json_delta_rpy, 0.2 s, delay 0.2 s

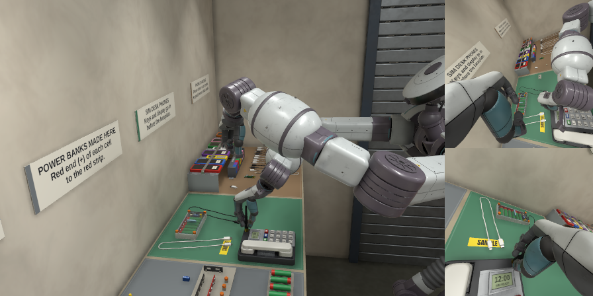R 780 127 70, 0 -1 -100, 87 -50 0, 5, tips 21 44 153, 34 68 154, 8 70 155. L 800 248 383, 0 0 -100, -50 87 0, 10, tips 24 -37 133, 26 -80 136, 9 -55 93. Base. Camera 599 1331 773, 20 -93 -31, -98 -20 -4

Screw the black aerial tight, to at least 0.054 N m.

{"right": {"grip": 0.16, "thumb": {"thumb_x": -0.1, "thumb_y": -5.1, "thumb_z": -0.1}, "index": {"index_x": 0.1, "index_y": 9.1, "index_z": -1.0}, "middle": {"middle_x": 0.0, "middle_y": 8.1, "middle_z": -1.1}}}
